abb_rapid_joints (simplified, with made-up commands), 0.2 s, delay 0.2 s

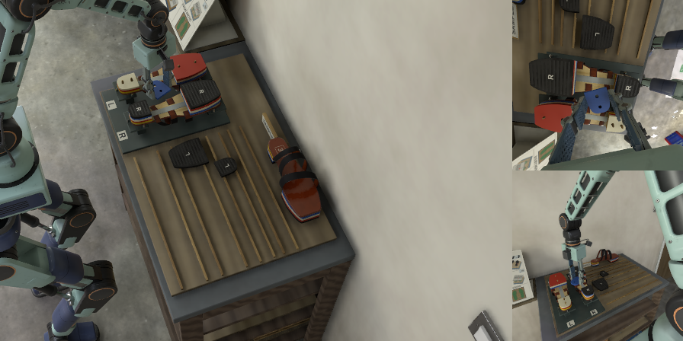R joints -15 22 2 112 -1 47 -96, 454 126 157, 0 0 -100, -92 -40 0, 48. Torso joints 335. Base. Camera 191 -1049 1612, 24 48 -84, 93 -37 5
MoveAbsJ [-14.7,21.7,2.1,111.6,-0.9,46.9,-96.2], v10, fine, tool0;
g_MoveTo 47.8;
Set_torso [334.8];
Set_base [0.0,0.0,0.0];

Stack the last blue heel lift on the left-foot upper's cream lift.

MoveAbsJ [-13.7,20.3,12.9,114.6,-5.8,46.0,-124.4], v300, fine, tool0;
g_MoveTo 44.8;
